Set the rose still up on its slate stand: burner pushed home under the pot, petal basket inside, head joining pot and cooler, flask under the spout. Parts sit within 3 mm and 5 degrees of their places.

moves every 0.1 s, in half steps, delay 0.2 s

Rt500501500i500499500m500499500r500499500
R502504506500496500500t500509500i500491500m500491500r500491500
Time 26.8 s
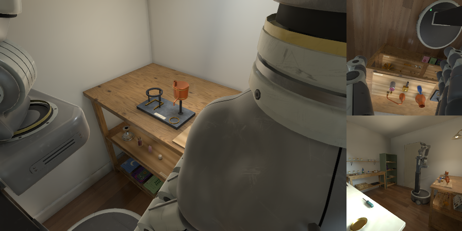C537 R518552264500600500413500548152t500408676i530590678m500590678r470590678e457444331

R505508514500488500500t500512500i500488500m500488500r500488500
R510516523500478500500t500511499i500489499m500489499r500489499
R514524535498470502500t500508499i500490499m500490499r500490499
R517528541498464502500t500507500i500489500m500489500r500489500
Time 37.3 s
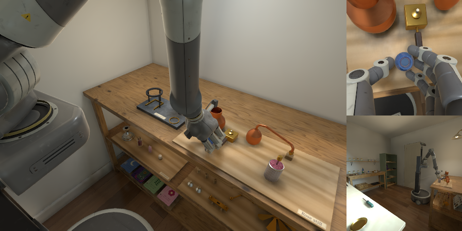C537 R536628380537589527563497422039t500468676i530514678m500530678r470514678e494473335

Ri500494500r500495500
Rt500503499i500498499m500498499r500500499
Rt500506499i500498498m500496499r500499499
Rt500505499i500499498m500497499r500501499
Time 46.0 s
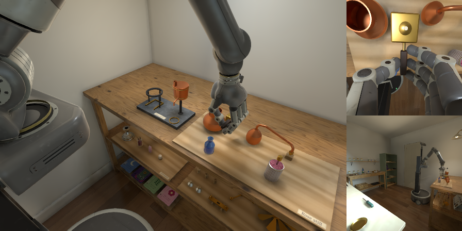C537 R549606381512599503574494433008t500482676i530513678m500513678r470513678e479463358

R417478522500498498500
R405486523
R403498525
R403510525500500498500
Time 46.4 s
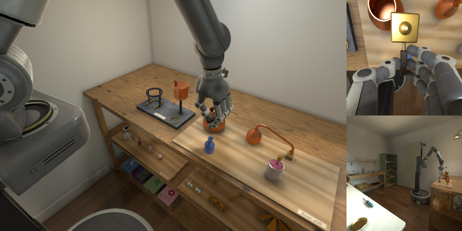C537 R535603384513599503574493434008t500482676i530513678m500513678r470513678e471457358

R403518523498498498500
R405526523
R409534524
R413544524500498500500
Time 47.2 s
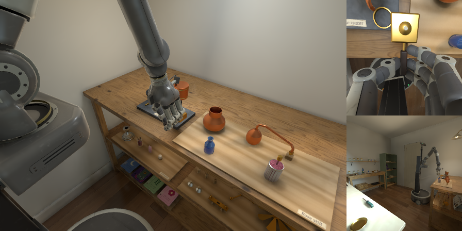C537 R492617397514599502575491435008t500482676i530513678m500513678r470513678e452456376

R420508562
R420504564
R420504564
R422504564
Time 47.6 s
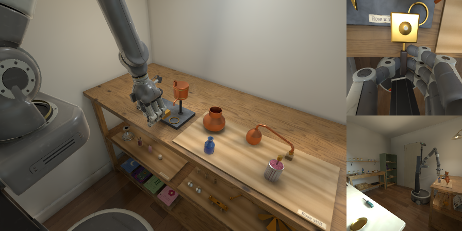C537 R474620410514599502575491435008t500482676i530513678m500513678r470513678e437458387

R424506561
R434512557502498498500
R445520548
R470526530
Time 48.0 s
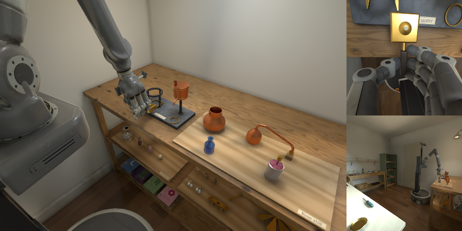C537 R457622423515599503576491435008t500482676i530513678m500513678r470513678e421462393

R491526515
R500514504
hold
R500498500
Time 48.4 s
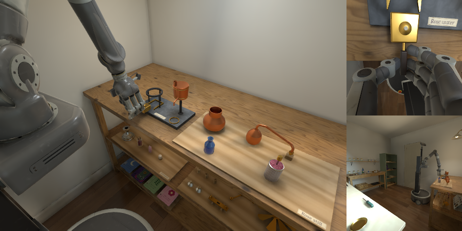C537 R453627428515599503576490435008t500482676i530513678m500513678r470513678e418466398

R500500500
R502500502
R509504511500502500500
R515506521t500518492m500487495r500492497e519512511
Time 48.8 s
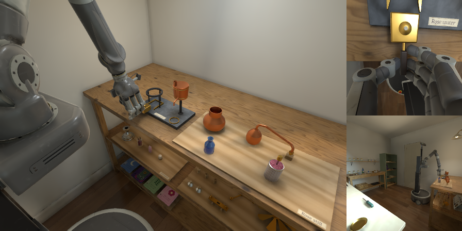C537 R453627428515599503576491436008t500482676i530513678m500513678r470513678e419466398

R524506528e525512510
R530502534e519514511
R531500536e515516511
R531500536e515516511
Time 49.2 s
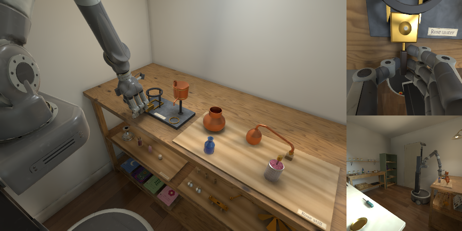C537 R458628434515599502575491435008t500482676i530513678m500513678r470513678e423469400

R530500532e515514511
R526500528e513512509
R517500521e509510507
R511502513e506508506
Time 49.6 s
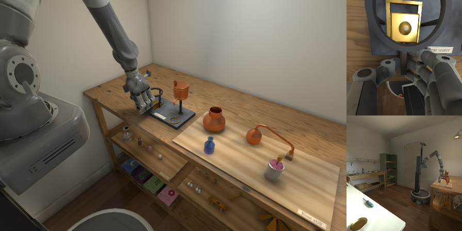C537 R464628441515599502575491435008t500482676i530513678m500513678r470513678e425472402

R507500508e502504502
Re500502500
hold
hold
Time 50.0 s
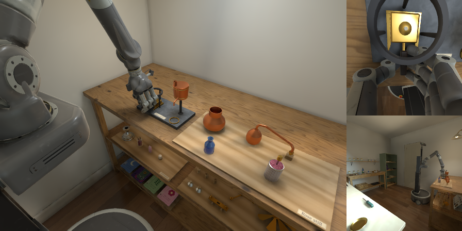C537 R466628443515599503575491435008t500482676i530513678m500513678r470513678e427474404

R500500500500500500500t500509496i500495498m500493497r500496498
Rt500501500i500499500m500499500r500499500
Rt500499500i500502500m500502500r500502500
Rt500498500i500503500m500503500r500503500
Rt500497500i500504500m500504500r500504500
Rt500493500i500509500m500509500r500509500
Rt500493500
R500500500t500496500
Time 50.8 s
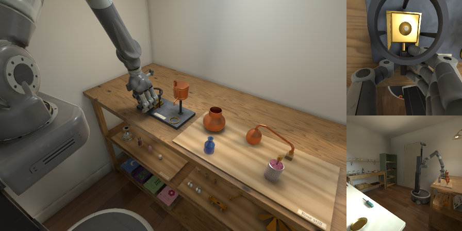C537 R466628443515599503575491435018t500477676i530518678m500518679r470518678e427473404

Rt500499500i500502500
Rt500501500
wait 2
R496482494t500492500i500508500m500508500r500508500
R491464487t500484500i500516500m500516500r500517500
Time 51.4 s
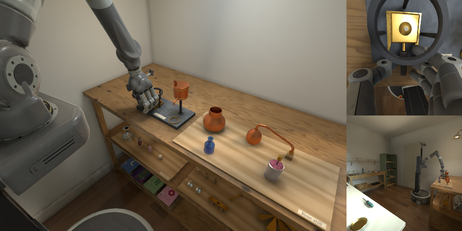C537 R466628443515599503575491435027t500474676i530524678m500524679r470523678e427474404

R490448469500500502500t500476500i500523500m500522500r500523500
R491440451t500473500i500526500m500525500r500526500
R503450428498496502500t500471499i500528499m500528499r500528500
R516466411498494504500t500474499i500528499m500529499r500528500
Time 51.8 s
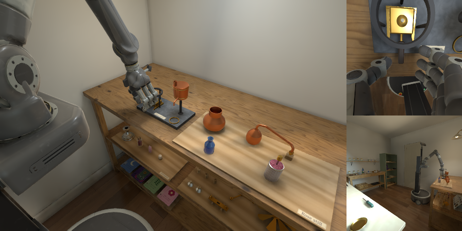C537 R464618437514599503575491435068t500454677i530545679m500545679r470545678e425464395

R534474409498492504500t500478499i500521499m500521499r500521499
R550472416498492504500r500512499
R565468429496492504500
R578466440496494504500
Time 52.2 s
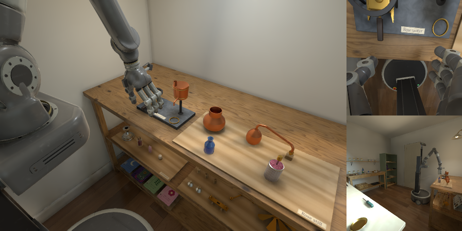C537 R471611418511599503579493440123t500427676i530573678m500573678r470573678e433454382

R587466454496494504500m500501500
R592468464498492504500
R596472473498492504500
R599478479496494504500
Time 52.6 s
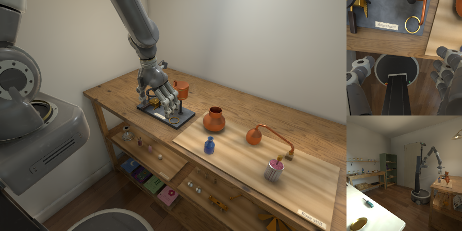C537 R489603407508600503583495445127t500424676i530574678m500574678r470574678e444450371

R601488487496494502500
R602496497498492502500
R603504505498492502500
R603512513498494502500
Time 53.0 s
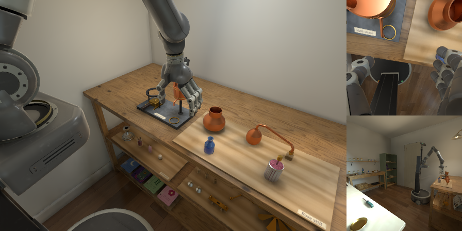C537 R512600404505600501586496450127t500424676i530574678m500574678r470574678e456454369

R600520519498494502500
R596524523500494502500
R586526524500494502500
R574524523500494502500
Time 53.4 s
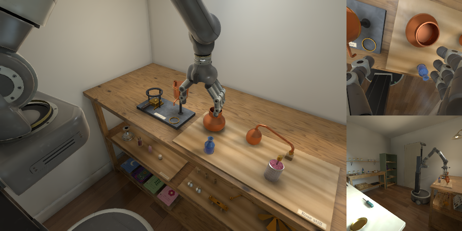C537 R534604408502600500589498454127t500424676i530574678m500574678r470574678e471466374

R554518520500496500500
R535510512500498498500
R516504505
hold
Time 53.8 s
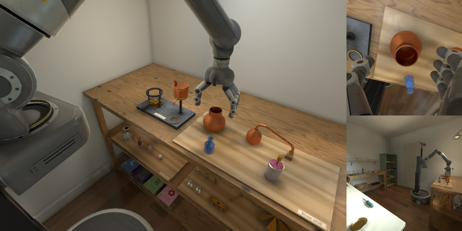C537 R547608412501600499590499457127t500424676i530574678m500574678r470574678e479475377

hold
hold
hold
R498514502t500505500i500495500m500496500r500495500
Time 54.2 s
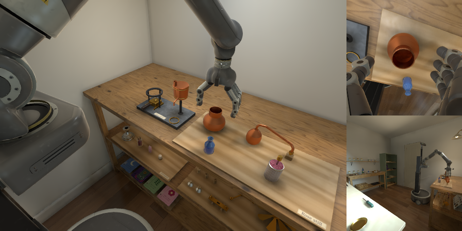C537 R547608412501600499590498457127t500424676i530574678m500574678r470574678e479476377

R498530502t500506500m500495500
R498548502t500505500i500494500r500494500e520524503
R500560500i500494500m500495500r500494500e524532504
R502562498i500494500m500495500r500494500
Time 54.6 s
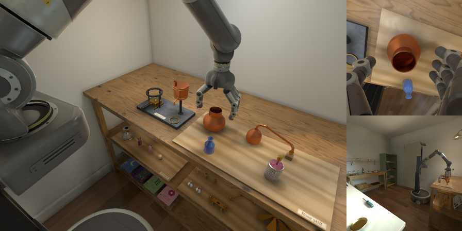C537 R547614412501600499590499457119t500428676i530570678m500570678r470570678e482479378

R500556500t500502500i500494500m500495500r500494500
R498542500t500503500i500494500m500495500r500494500
R500526498502498498500t500504500i500494500m500495500r500494500
R500512498t500504500i500494500m500495500r500494500
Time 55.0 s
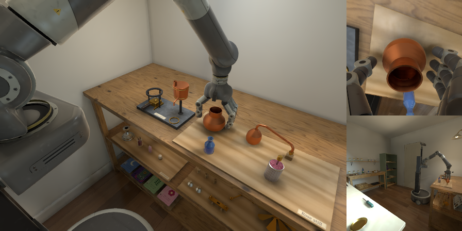C537 R547627412501600499590499457112t500430676i530563678m500565678r470563678e486487380

R500502500500500500500t500505500i500494500m500495500r500494500
Rt500505500i500494500m500495500r500494500
Rt500505500i500494500m500495500r500494500
Rt500505500i500494500m500495500r500494500
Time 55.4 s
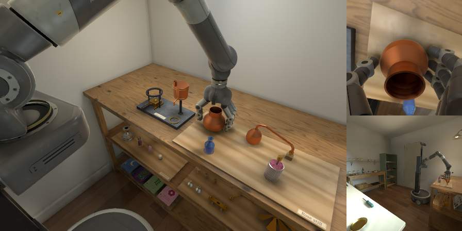C537 R547628412501600499591498458101t500435676i530556678m500559678r470556678e486487380

Rt500505500i500495500m500499500r500495500
Rt500505500i500495500m500501500r500495500
Rt500501500i500495500r500495500
Ri500499500r500495500
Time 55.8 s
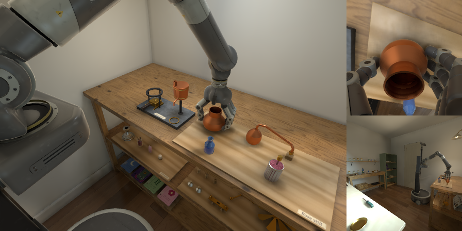C537 R547628412501600499591498458096t500439676i530550678m500558678r470550678e486487380

Rt500504500i500499500m500498500r500499500
Rt500511500i500496500m500495500r500497500
Rt500516500i500493500m500492500r500495500
Rt500517500r500493500
Ri500491499m500492500r500492499
Rm500491500
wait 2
R500484498
R500462498
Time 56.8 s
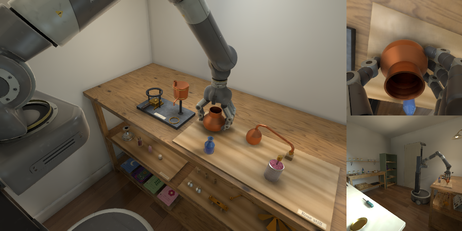C537 R547628412501600499591498458093t500441676i530548678m500557678r470548678e486487380

R500432500
R500412500
R500408500
R500420500
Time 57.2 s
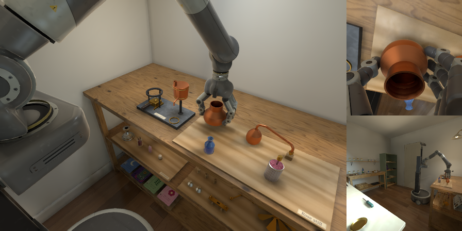C537 R547615412502600500591498458093t500441676i530548678m500557678r470548678e482479378

R500440500
R500462500
R500482500
hold
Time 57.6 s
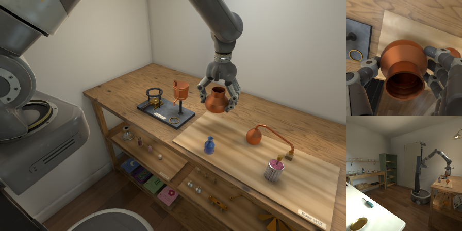C537 R547602412502600500591498458093t500441676i530548678m500557678r470548678e477472375

hold
R500498500
R498496500
R490484505
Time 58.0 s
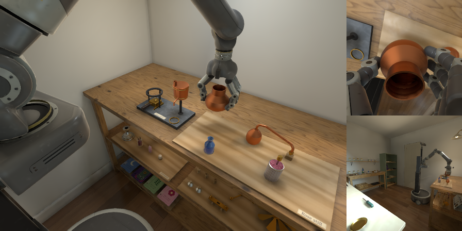C537 R547601412502600499591498458093t500441676i530548678m500557678r470548678e477472375

R479466513
R464444525
R450430532
R440426536
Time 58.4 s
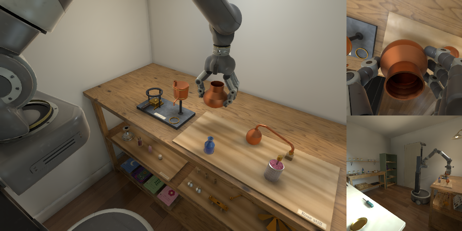C537 R543594415502600500591498458093t500441676i530548678m500557678r470548678e472467374

R437430542
R429440547
R423448549
R419462550
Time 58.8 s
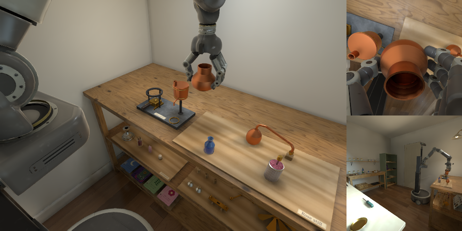C537 R528579424502600500591498458093t500441676i530548678m500557678r470548678e460458373

R417474552
R414488556
R414500558
R414512556
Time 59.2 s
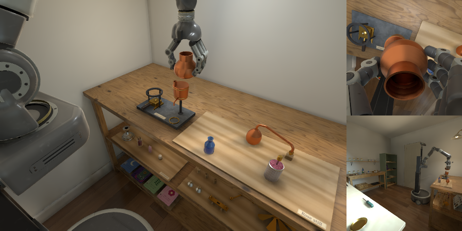C537 R510573436502600500591498458093t500441676i530548678m500557678r470548678e449454375

R416522554
R421536550
R425550547e486516529
R433562543502500500500
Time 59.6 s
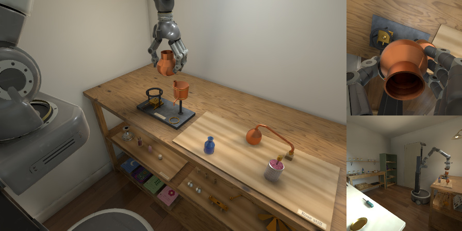C537 R491578448502600499591498458093t500441676i530548678m500557678r470548678e443455380

R442570536
R458572527
R473570518
R490554507
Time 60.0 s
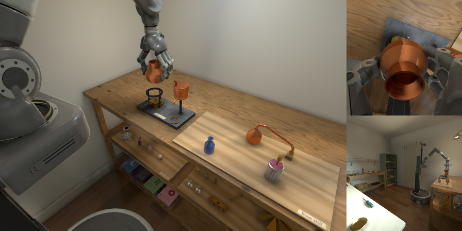C537 R478594456502600499591498458093t500441676i530548678m500557678r470548678e441462389

R498534500
R500514498
R500504500
hold
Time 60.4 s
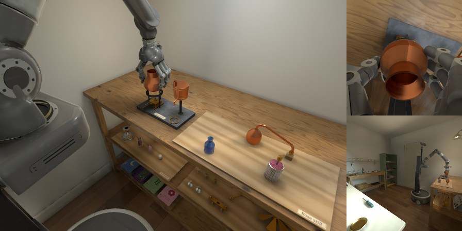C537 R477602457502600500591498458093t500441676i530548678m500557678r470548678e442466393

hold
R500506498
R500516498
R500520498
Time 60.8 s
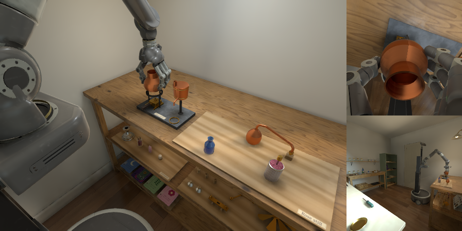C537 R477603457502600500591498458093t500441676i530548678m500557678r470548678e442466394

R500518500500500502500
R500514498
R500512498500500500500
R500506500
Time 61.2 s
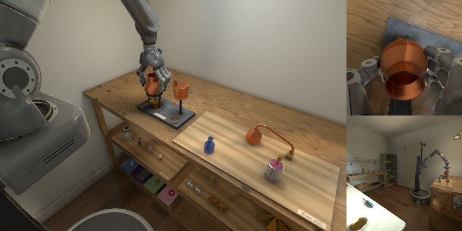C537 R477608457501600500591499458093t500441676i530548678m500557678r470548678e443468395

hold
R500500500
hold
Rt500512500i500494500m500494500r500494500
Rt500504500i500498500m500498500r500498500
Rt500499500i500501500m500501500r500501500
Rt500498500i500502500m500502500r500502500
Rt500497500i500503500m500503500r500503500
Rt500496500i500504500m500504500r500504500
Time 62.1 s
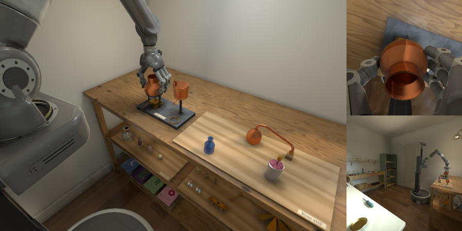C537 R477609457501600500590499457096t500439676i530550678m500558678r470550678e443469396

Rt500489500i500516500m500510500r500517500
Rt500492500m500507500r500515500
Rt500496500
hold
hold
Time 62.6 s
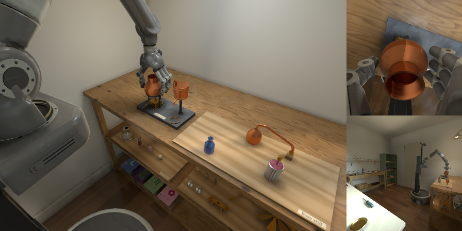C537 R477609457501600500590499457113t500431676i530564678m500566678r470564678e443469396

hold
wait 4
R500482500t500510500i500491500m500492500r500491500
R500460500t500514500i500488500m500488500r500488500
R500436500t500512500i500488500m500488500r500488500
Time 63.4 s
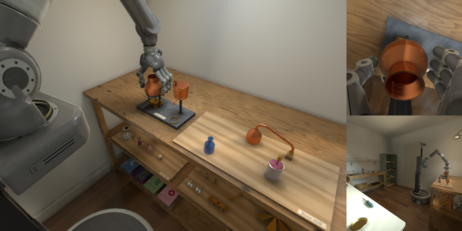C537 R477608456501600500590499457112t500432676i530566678m500566678r470566678e443468395

R502420498i500488500m500488500r500488500
R511416489498498500500t500503500i500488500m500488500r500488500
R522422474498496500500t500504500i500488500m500488500r500488500
R545440453498494498500t500506500i500488500m500488500r500488500
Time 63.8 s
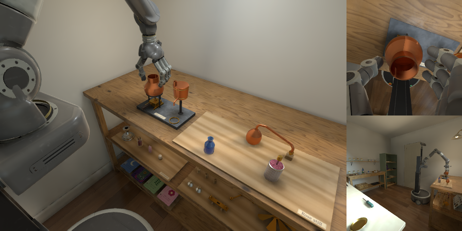C537 R477593456501600500591499458085t500444676i530551678m500552678r470551678e440460388

R562458436498492498500t500510500i500488500m500488500r500488500
R571468427498490500500t500512500i500488500m500488500r500489500
R573474425498490500500t500512500i500495500m500495500r500495500
R571480425498490498500t500512500i500495500m500495500r500496500
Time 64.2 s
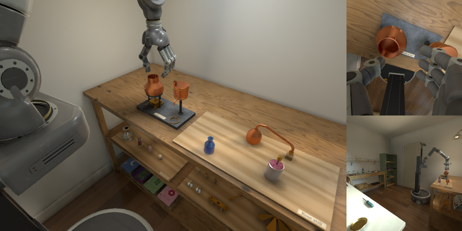C537 R488581445503600499593497463064t500450676i530537678m500538678r470537678e442453377

R573486425498490498500t500508500i500499500m500499500r500499500
R573496423500490498500t500503499i500496499m500496499r500496499
R573504423500490498500t500503500i500499500m500498500r500499500
R573510425498490498500t500503499i500499500r500499500
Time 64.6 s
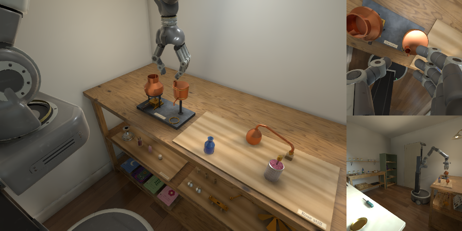C537 R504577428504600499595496470047t500462676i530531678m500532678r470532678e447450369

R573516425498490498500t500508499i500497500m500497500r500497500
R571520425500490498500t500501500i500500501m500500501r500500501e541506477
R571522425500490498500t500505499i500497499m500497499r500497499e543510477
R571524425500490498500t500500501i500502500m500501500r500501500e543512481
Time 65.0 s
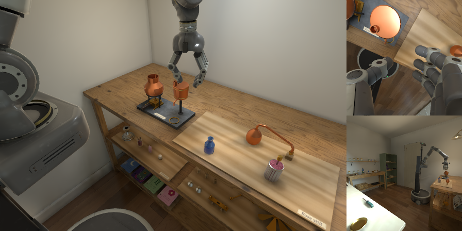C537 R520580411505600499597495478040t500466675i530529678m500529678r470530678e455451364

R571524425500492496500m500501500e543514481
R571524425498492496500
R571524425500490498500
R571526425500490498500
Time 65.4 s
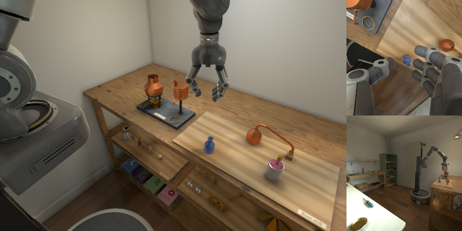C537 R536585394506600499599494485039t500467676i530530678m500530678r470530678e465454360

R571526425500490498500
R571524427500490496500
R571524425500490496500
R571524425500490496500
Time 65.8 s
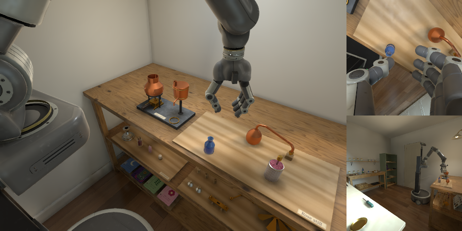C537 R553591378507600500600493493040t500467676i530531678m500530678r470530678e476460354

R571524425500492498500
R571524425500492498500
R569524427500490496500
R563522431500490496500
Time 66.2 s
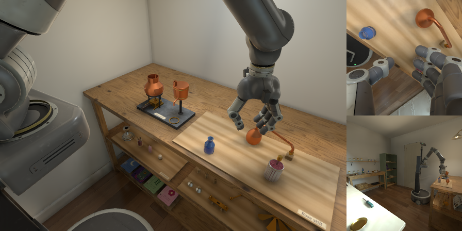C537 R569596361508600500600492501040t500467676i530531678m500530678r470530678e488468347

R556520440500492496500
R541514455502494498500
R526508472
R513504487500498498500
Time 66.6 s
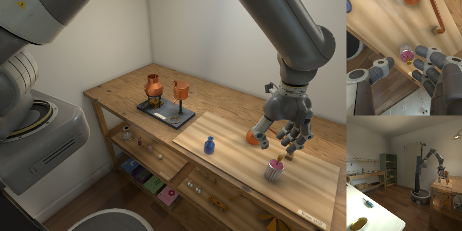C537 R582601347510600501599490508040t500467676i530531678m500530678r470530678e496475339

hold
R500498502
hold
hold
